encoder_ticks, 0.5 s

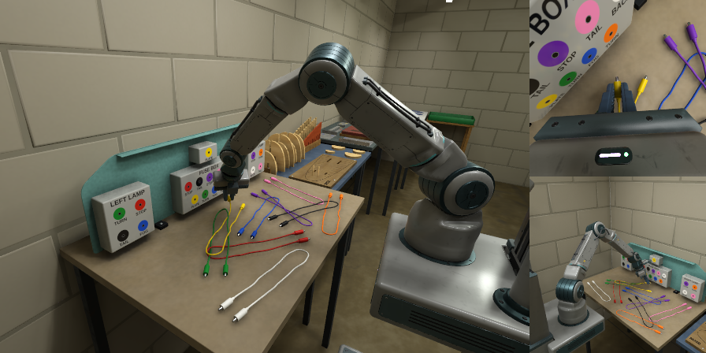R joints -28 50 -31 95 -3 22 59, 681 -16 55, 34 -36 -87, -72 -69 1, 11. Torso joints 556. Base. Camera 174 723 492, 42 -83 -37, -89 -46 4
1726,2617,1692,3130,2012,2301,2722,11,556,0,0,2048

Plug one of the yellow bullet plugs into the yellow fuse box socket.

1858,2515,1925,3214,1885,2153,2420,0,556,0,0,2047
